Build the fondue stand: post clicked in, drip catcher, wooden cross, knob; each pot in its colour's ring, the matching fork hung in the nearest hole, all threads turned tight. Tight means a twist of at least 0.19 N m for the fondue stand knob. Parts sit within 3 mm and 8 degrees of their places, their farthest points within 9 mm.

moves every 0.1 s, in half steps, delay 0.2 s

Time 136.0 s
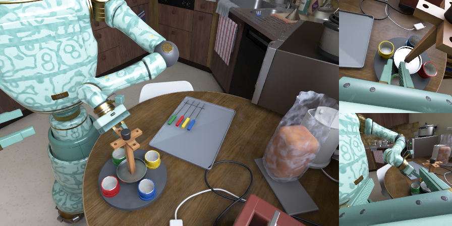C539 R403594360572506569570489429110e299594355 L471634375560570460446499416017e497579433

L540502538501464502500e507498514
L542504537499464503500
L542504537498464501500
L544504540501464502500
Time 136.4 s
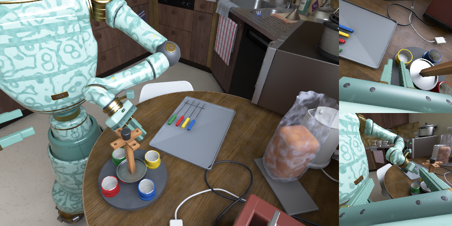C539 R403594360572506569570489429110e299594355 L480635384567571479471499404017e499581438

L547504541501464502500
L547504541499464503500
L547502541499464503500
L550502541501464502500
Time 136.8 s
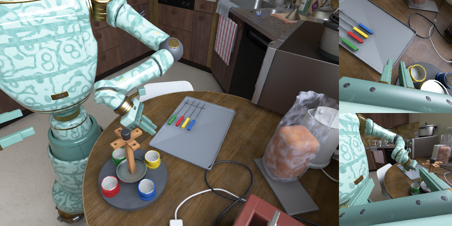C539 R403595360572506569570489429110e299594355 L490635393569572497498498400017e502579443

L550504541501464502500
L549504539499464503500
L547504541499466503500
L548504542501466502500
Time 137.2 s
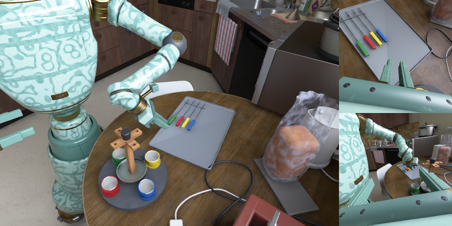C539 R403595360572506569570489429110e299594355 L500636402566573516526498403017e505575448

L548504542501464502500
L547504541499464503500
L546504539499466503500
L542506537499466503500
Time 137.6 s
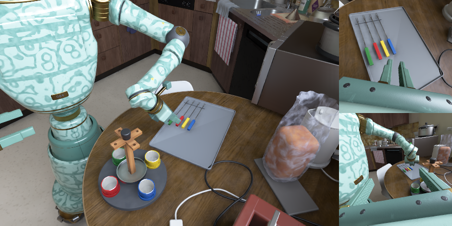C539 R403595360572506569570489429110e299594355 L511637411558574533551498414017e508572454

L539508536499464503500
L534512532499464503500
L532516529500466500500
L526524524500466500500
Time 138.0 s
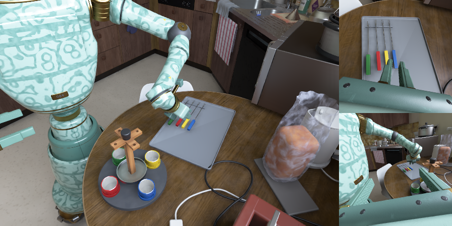C539 R403595360572506569570489429110e299594355 L521639420545576547573499431017e509571459

L518532519499470503500
L511530512499480503500
L505524507
L501512502
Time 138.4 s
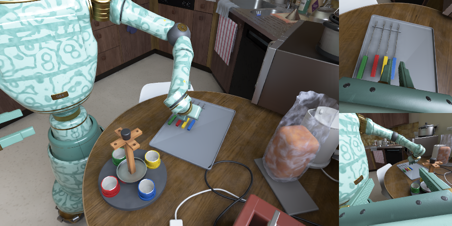C539 R403595360572506569570489429110e299594355 L526644425531576557588500452017e509572459

hold
L500500500
hold
hold
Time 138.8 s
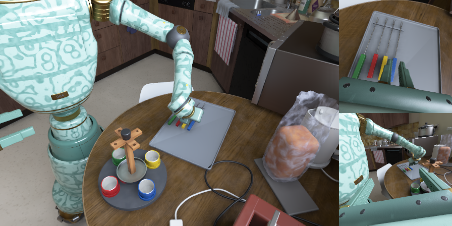C539 R403595360572506569570489429110e299594355 L527648426529577558589500455017e508574458

hold
L500504500500498500503
L499510503
L499518503
L501524504
L502524503
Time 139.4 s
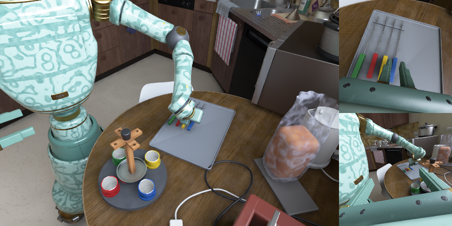C539 R403595360572506569570489429110e299594355 L527649426528577558590500456020e508574458

L501522502
L501516502
L499510503
hold
